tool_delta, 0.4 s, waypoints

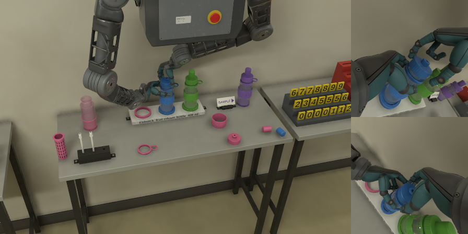R -27 1016 1570, 3 100 3, -59 0 81, 71, tips 15 4 124, 24 90 125, 6 90 125, -10 40 66. L -30 1068 1572, 92 31 24, 25 -1 -97, 60, tips 15 -10 124, 23 -84 125, 7 -85 125, -10 -44 56. Base. Camera 1213, 1 62 79, 100 -1 0

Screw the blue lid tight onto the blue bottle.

R499500500497502419498t500503500i500497500m500497500r500500500 L500499500500500500485t503458489i498520497m499522495r500500500 B500500500
